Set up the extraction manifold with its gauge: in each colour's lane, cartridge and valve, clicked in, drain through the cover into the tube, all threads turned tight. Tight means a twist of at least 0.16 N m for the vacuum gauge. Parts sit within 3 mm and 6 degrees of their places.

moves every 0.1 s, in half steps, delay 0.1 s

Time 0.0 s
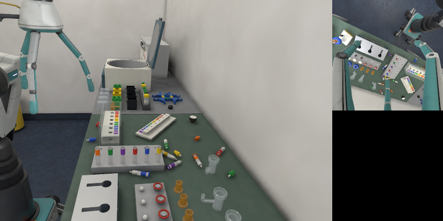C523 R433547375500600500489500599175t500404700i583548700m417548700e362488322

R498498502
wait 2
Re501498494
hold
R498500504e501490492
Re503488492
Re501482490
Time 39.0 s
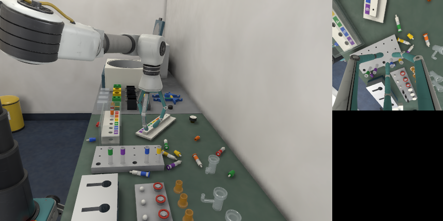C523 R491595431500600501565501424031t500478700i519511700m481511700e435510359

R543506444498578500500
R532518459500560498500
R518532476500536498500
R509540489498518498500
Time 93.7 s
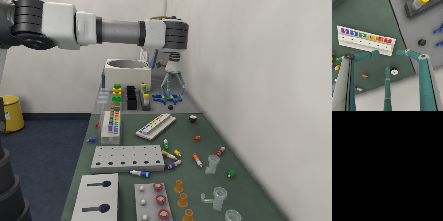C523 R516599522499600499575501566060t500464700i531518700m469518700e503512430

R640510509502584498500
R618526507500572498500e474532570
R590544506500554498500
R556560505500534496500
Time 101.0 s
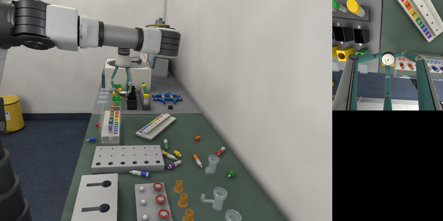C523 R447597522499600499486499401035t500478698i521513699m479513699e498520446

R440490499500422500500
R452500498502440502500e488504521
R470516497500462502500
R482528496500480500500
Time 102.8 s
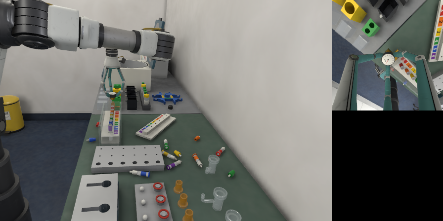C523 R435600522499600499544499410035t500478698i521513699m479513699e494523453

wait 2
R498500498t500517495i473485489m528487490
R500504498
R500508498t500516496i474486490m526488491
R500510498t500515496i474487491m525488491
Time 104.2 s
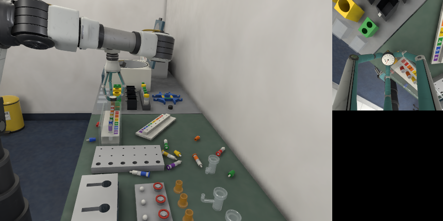C523 R435605522499600498544499410036t500478698i521514699m478514699e493524453

hold
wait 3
R500498498500546500500t500515496i473486490m527486490
R500498498500594500500t500516495i472485489m528486489
R502498498500628500500
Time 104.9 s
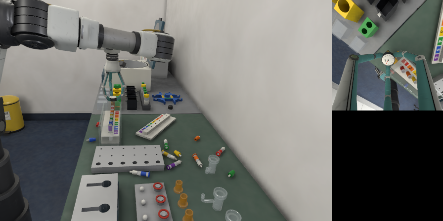C523 R435605522499600499539499408036t500478698i521514699m478514699e494524452

R500498498500638500500
R500498496500640500500
R500498496500640500500e505496492
R500498496500640500500
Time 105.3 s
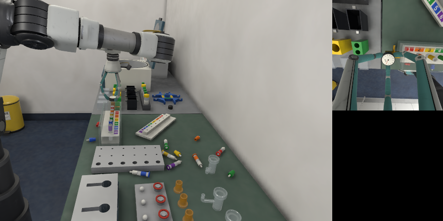C523 R435605522499600499462499407036t500478698i521513699m479514699e494525451

R498498496500640500500
R498498496500640500500
R496498496500640500500
R496498496500640500500i471487489m527485489
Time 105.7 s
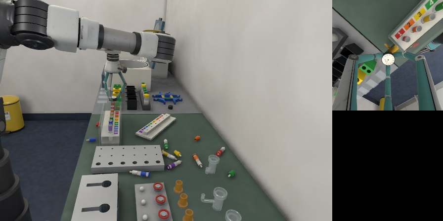C523 R436605522499600501406499466036t500478698i522513699m479514699e495525450

R496498496500640500500e500498500
R496498498500640500500
R494498497500642500500
R494498497500642500500
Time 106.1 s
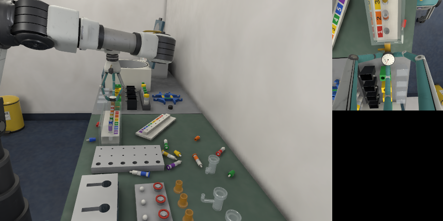C523 R435605521500600501412499548036t500477698i521513699m479513699e495525450

R494498497500640500500
R494496499500640500500
R494498499500640500500
R496498500500640500500e498500504
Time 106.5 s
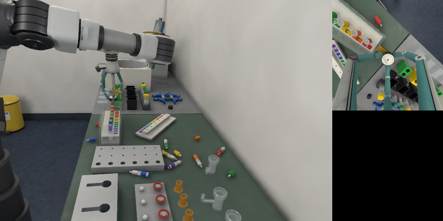C523 R435605521501600501477499597036t500477698i521513699m479513699e494526451

R496498502502640500500
R496496502502640500500
R496498502500640500500
R496498502500640500500
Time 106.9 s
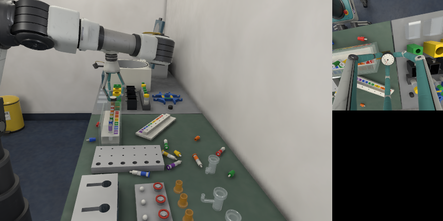C523 R435605521501600500557499582036t500477698i521513699m478512699e494527452

R498498502500642500500
R498496502500642498500
R498496502500634498500e500500500
R498498502500594500500m529487490
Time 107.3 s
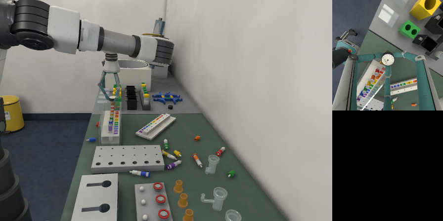C523 R435605521501600499598500522036t500477698i520513699m478512699e493528452

hold
hold
hold
Rt500516496i473485489
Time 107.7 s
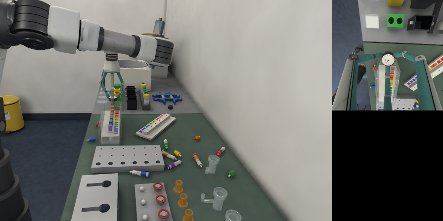C523 R435605522500600499596499471036t500478698i520514699m478513699e493528452

R498496498
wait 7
Rt500515496i475485490m528488490
Rt500507498i488493496m514494496
Rt500499500i500500501m500500501
Ri501501500m499500500
Rt500499500i501501500m499501500
Rt500498500i501501499m499501499
Rt500497500i502501500m498501500
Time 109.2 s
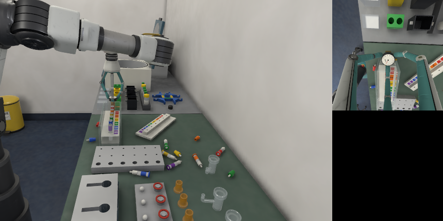C523 R435605522500600499596500471042t500475699i523515699m475515699e493528452

Ri502501500m498501500
Rt500497500
R498498498500470500500t500497500i502500500
R496498498500424498500i502499500
R496498498500382498500t500498501
R496498496500362500500
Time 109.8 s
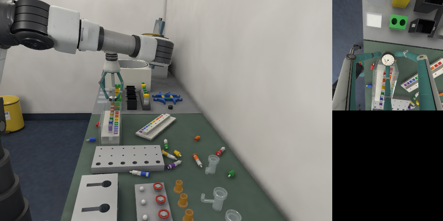C523 R435605522501600499599499487047t500471699i525516699m474516699e493528452

R496498496500356500500
R499498494500354500500
R499498494500354500500
R500496496500354500500e507486493
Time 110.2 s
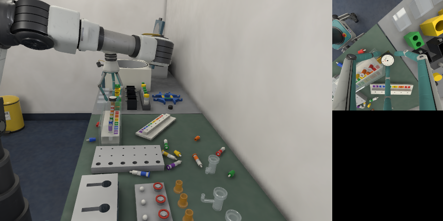C523 R434605522501600500582499557048t500469700i526515699m474516699e493528452

R500496496500354500500
R500496496500354500500
R498498496500354500500
R500498496500354500500
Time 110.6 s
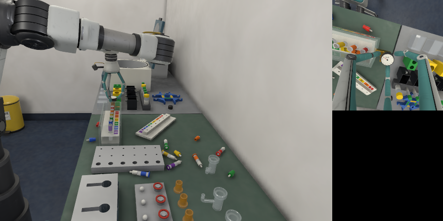C523 R435605521501600501498499600048t500469700i526515699m474516699e494526451

R500498498500354500500
R502498498500354500500
R500498498500354500500
R500498500500354500500e502488500
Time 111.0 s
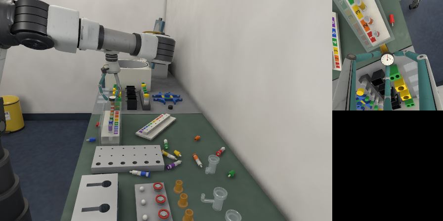C523 R435605521500600501422499562048t500469700i526515699m474516699e494526451

R500496500500354500500
R500496502500354500500
R500496500500354500500
R498498500500354500500
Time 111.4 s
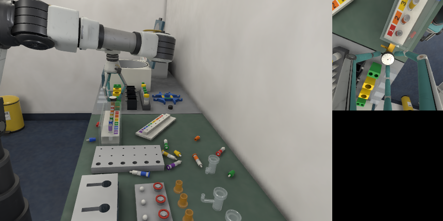C523 R435605522499600500402499480048t500469700i526515699m474516699e494524451

R498496500502354500500
R498498500502354500500
R498498500500354500500
R496498500500354500500
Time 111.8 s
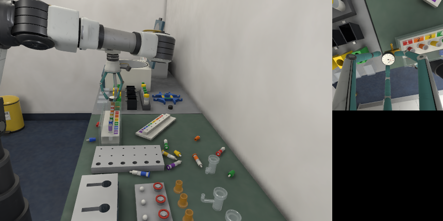C523 R435605522499600500453499412048t500469700i526515699m474516699e494525451

R496496500500354500500
R494496497502354500500t500501500m500499500e500494502
R496496498502384500500t500505500i497498500m504497500
R496498498500432500500t500505500
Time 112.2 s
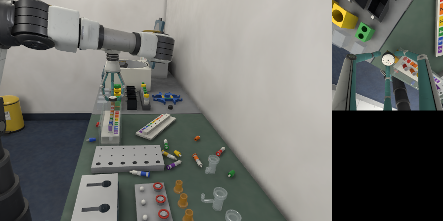C523 R435605522499600498537499407048t500470700i526515699m474515699e494525452

Rt500505500i497498500m504498500
R498498498500494500500t500505500i497498501m500501500
Rt500501500i500500501m501500500
Rt500505498i493496498m509496498
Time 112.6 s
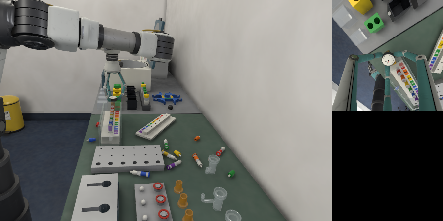C523 R435605522500600498563499423040t500476700i523514699m476513700e493524453

Rt500510496i486492495m516491495
Rt500514496i482490494m520489494
R498496498500530500500t500513496
R500496498500578500500i482490494m520490494
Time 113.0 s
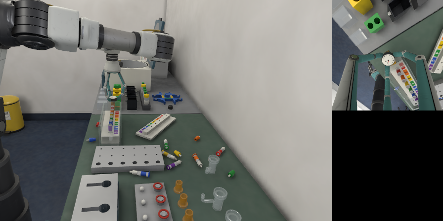C523 R435605522500600499563499422036t500478698i522512699m477512699e493524453

R500496498500618500500t500513496m520489493
R502496496500638498500i480491493
R500496496500644498500t500514496i479491493m520488493
R500496496500646500500
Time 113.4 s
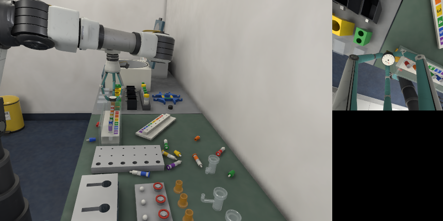C523 R435605522499600499511499401036t500478698i523512699m478513699e494525452

R499496494500646500500t500515496i478490493m521487493e505494492
R499496494500646500500m522487492
R497496494500646500500t500516495i477490492
R497498494500646500500t500518494i475489491m525486491
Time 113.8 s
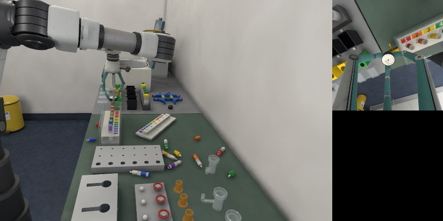C523 R436605522499600500431499428036t500478699i522512699m478512699e494525451

R494496495500646500500i474488490
R494496495500646500500i474488491m526486490
R492496495500646500500
R492496497500646500500e500500500
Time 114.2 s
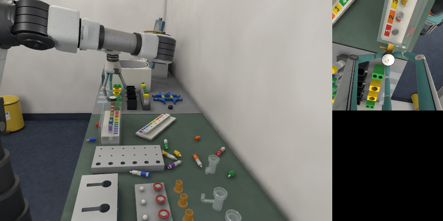C523 R436605521499600501402499518035t500478698i522512699m478512699e495525450

R492496497500646500500e498500504
R492496499500646500500e498500504
R492496499500646500500
R492496501500646500500
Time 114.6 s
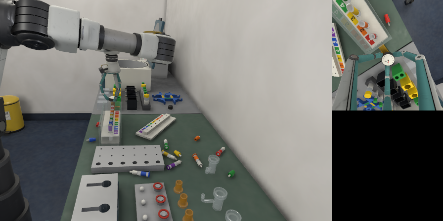C523 R435606521500600501451499587035t500478698i522511699m477512699e494526451

R494496501500646500500
R494496501500646500500
R494496503502646500500
R496496504502646500500
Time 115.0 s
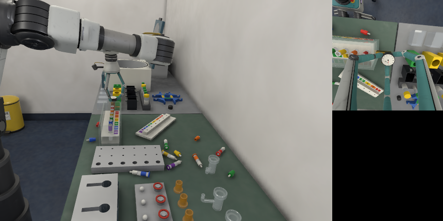C523 R435606521501600500535500594035t500478698i521512699m477512699e494527452

R496496504502646500500e498500504
R498496504500646500500
R498496504500646500500
R500496502500646500500
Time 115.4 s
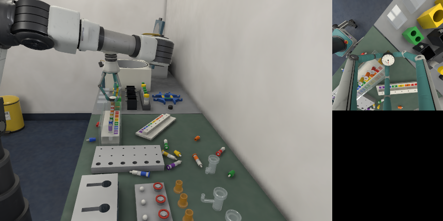C523 R434606521501600499590499543035t500478698i521512699m477512699e493528452

R500496502500616500500
R500496500500570500500
Ri475488491m528487490
hold
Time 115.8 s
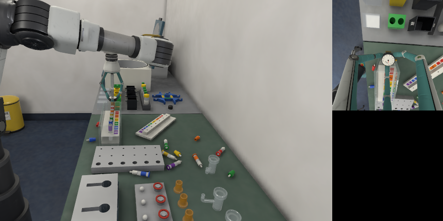C523 R434606522500600498597499474035t500479698i521512699m477512699e493529452

hold
Rt500516495i476488491m526487490
Rt500508498i488494497m513494496
Rt500499500i500500501m500500501
Ri501501500m499500500
Rt500499500i501501500m499501500
Rt500498500i502501499m499501499
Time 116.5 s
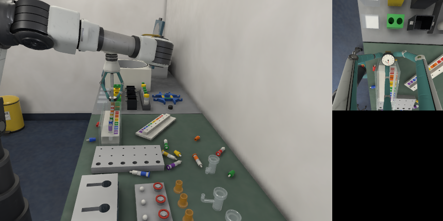C523 R435605522500600499596499471039t500477698i522513700m475513700e493529452

R498498498t500497500i503501500m498502500
Ri502501500
Rt500497500m500501500
R498498498500470500500t500497501i501501500
R496498496500422500500t500497501
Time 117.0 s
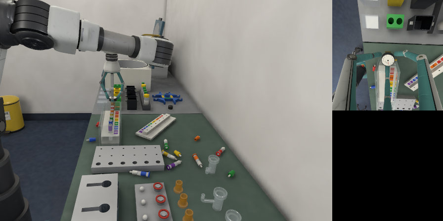C523 R435606522500600499596499472046t500473699i525514699m473515699e493529452

R496498496502382500500
R496496496502362500500t500499500e504488496
R499496494500356500500
R498496496500354500500
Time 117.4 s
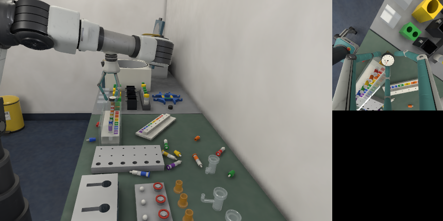C523 R434606522501600499596499528048t500470699i526515699m473515699e493528452

R499498494500354500500
R498498496500354500500
R498498496500354500500
R498498496500354500500
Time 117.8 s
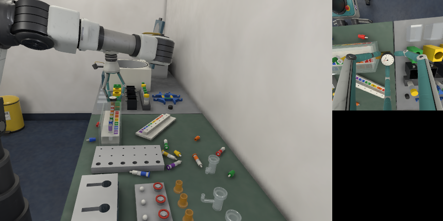C523 R435606521501600500530499595048t500470699i526515699m473515699e494527452

R500496496500354500500
R502496496502354500500e505486494
R502496498500354500500
R500498498500354500500
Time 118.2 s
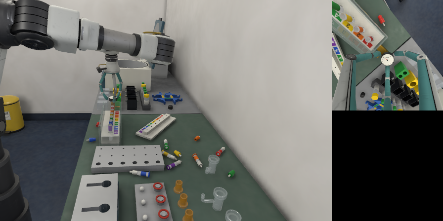C523 R435605521500600501455499590048t500470699i526515699m473515699e494526451

R500498500500354500500
R500498498500354500500
R500498498500354500500
R500498500500354500500
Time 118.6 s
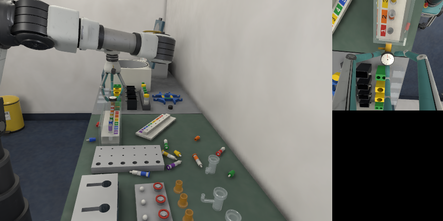C523 R435606521499600501401499512048t500470699i526515699m473515699e494525451

R500498500500354500500
R498496500502354500500e500492502
R498496500502354500500
R498496500500354500500
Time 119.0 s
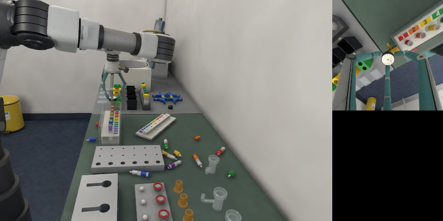C523 R435606522499600500427499432048t500470699i526515699m473515699e494525451

R498498500500354500500
R496498500500354500500
R496498500502354500500
R494496499502356500500
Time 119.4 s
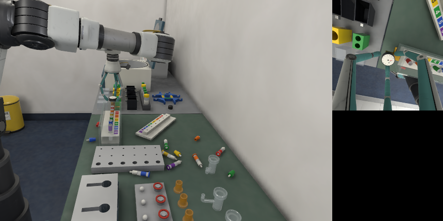C523 R435606522499600499506499400048t500470699i526515699m473515699e494525452

R496496498500386500500t500505500i496498500m504498500
R496498498500432500500
Rt500505500i496498500m504498500
R498498498t500505500i496497500m500501500
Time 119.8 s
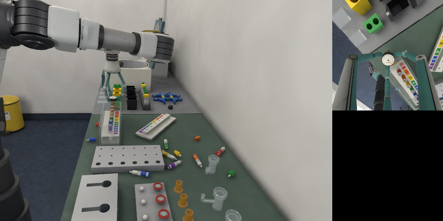C523 R435605522500600499561499420042t500474699i523514699m475514699e493525453

Rt500503499i496497499m505498499
Rt500508497i487492496m514493496
Rt500513496i482489494m520489494
hold
R498496498500530500500i482490494m519490494e502492498
R500496498500576500500i481490494m520490494
